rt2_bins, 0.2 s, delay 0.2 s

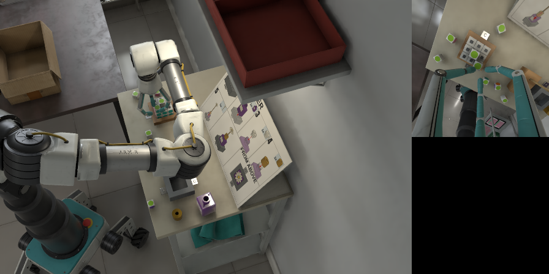R 478 -213 88, 1 0 -100, -68 -73 -1, 27, tips 0 -20 200, 17 10 199, -17 10 199. Camera -162 -789 1389, 42 24 -87, 48 -87 -1

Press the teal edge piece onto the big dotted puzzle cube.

0 113 127 114 128 130 133 202 128 128 128 128 128 128 128 128 128
